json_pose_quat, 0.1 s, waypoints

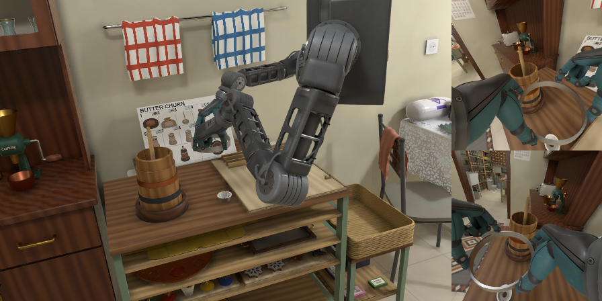R 488 -71 249, -16 38 -91, 93 37 0, 58, tips 9 -2 124, 12 98 124, 7 44 70, -10 40 63. L 454 28 247, 15 -39 -91, -93 -36 1, 61, tips 6 5 123, 13 -98 125, 6 -44 70, -10 -40 63. Base. Camera -45 1188 749, 33 -86 -38, -94 -32 -8
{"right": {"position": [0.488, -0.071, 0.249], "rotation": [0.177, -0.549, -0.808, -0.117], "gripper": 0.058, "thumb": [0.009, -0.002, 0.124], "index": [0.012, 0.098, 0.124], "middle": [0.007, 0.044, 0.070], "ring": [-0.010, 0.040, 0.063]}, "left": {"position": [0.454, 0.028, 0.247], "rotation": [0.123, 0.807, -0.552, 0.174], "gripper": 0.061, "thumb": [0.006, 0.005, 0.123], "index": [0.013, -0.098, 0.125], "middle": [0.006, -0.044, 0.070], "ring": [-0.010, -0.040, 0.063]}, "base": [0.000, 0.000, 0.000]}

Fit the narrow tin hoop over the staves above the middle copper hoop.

{"right": {"position": [0.541, -0.038, 0.317], "rotation": [0.180, -0.547, -0.809, -0.118], "gripper": 0.044, "thumb": [0.017, 0.002, 0.125], "index": [0.015, 0.093, 0.126]}, "left": {"position": [0.512, 0.051, 0.315], "rotation": [0.124, 0.807, -0.550, 0.175], "gripper": 0.045, "thumb": [0.016, -0.002, 0.125], "index": [0.016, -0.092, 0.126], "ring": [-0.010, -0.040, 0.064]}}
